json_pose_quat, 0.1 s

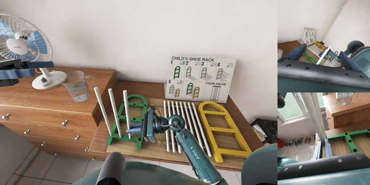R 375 -25 117, 26 87 -41, 96 -30 -2, 10. L 463 224 410, 6 -100 -7, -95 -8 29, 110. Base. Camera 111 -16 582, 73 -14 -67, -19 -98 0
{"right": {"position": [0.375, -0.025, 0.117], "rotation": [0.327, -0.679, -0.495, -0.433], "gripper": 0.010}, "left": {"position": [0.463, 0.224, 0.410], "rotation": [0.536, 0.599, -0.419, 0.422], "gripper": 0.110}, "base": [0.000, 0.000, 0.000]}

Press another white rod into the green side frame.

{"right": {"position": [0.375, -0.025, 0.112], "rotation": [0.324, -0.677, -0.497, -0.436], "gripper": 0.026}}
